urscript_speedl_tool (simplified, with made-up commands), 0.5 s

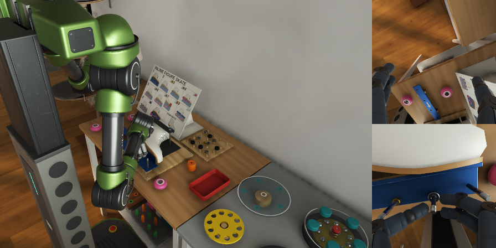R -200 881 1035, 0 100 0, 58 0 -81, 16, tips 0 -16 128, 12 17 131, -12 16 131. L -412 736 1636, 0 100 0, 98 0 18, 126, tips 0 75 145, 12 -74 147, -12 -74 147. Base. Camera 960, 2 56 83, 100 -3 0

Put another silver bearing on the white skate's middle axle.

right: speedl(in_tool([0.121, 0.090, -0.104, -0.01, -0.01, 0.26]), a=5)
right: rq_move(215)
right: set_thumb([0.000, -0.004, 0.003])
right: set_index([0.000, 0.002, -0.002])
right: set_middle([0.000, 0.003, 0.000])
left: speedl(in_tool([0.000, 0.000, 0.000, 0.00, 0.00, 0.00]), a=5)
left: rq_move(0)
left: set_thumb([0.000, 0.000, 0.000])
left: set_index([0.000, 0.000, 0.000])
left: set_middle([0.000, 0.000, 0.000])
set_base([0.000, 0.000, 0.000])
